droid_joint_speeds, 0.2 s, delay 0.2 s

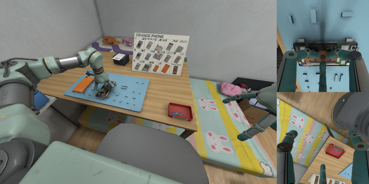R joints 113 67 -86 130 -113 130 109, 333 -308 198, 0 0 -100, 0 100 0, 142, tips 0 -82 147, 71 41 147, -71 41 147. L joints 89 61 -94 102 -124 103 39, 474 359 27, 0 0 -100, 87 50 0, 26, tips 0 21 132, 18 -10 132, -18 -11 132. Torso joints 248. Base. Camera 99 19 501, 64 17 -75, 26 -97 0

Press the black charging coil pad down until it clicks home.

[0.00, 0.01, 0.00, 0.01, 0.00, 0.00, 0.00, 0.00, 0.000, 0.000, 0.000, 0.000, 0.000, 0.000, 0.000, 0.000, 0.000, 0.10, 0.02, 0.01, 0.05, 0.01, 0.11, -0.03, 0.87, 0.000, -0.013, -0.007, -0.030, 0.013, -0.018, 0.030, 0.014, -0.014, 0.000, 0.000, 0.000, 0.00]
